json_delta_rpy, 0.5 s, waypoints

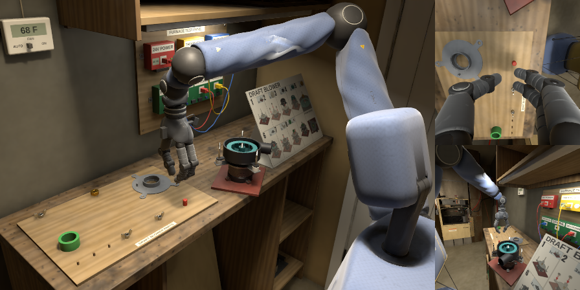R 668 -70 120, -1 -1 -100, -100 8 1, 23, tips 0 -23 176, 15 22 178, -15 23 178. Base. Camera -30 583 654, 58 -70 -42, -75 -65 4

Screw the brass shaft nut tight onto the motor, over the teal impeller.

{"arm": {"position": {"x": 152.2, "y": 115.8, "z": -54.3}, "rotation": {"roll": 0.6, "pitch": -0.7, "yaw": 7.6}, "index": {"index_x": 0.0, "index_y": 0.1, "index_z": -0.1}, "middle": {"middle_x": 0.0, "middle_y": -0.7, "middle_z": 0.0}}, "base": {"forward": -0.1, "left": 0.0, "turn_left": 0.0}}
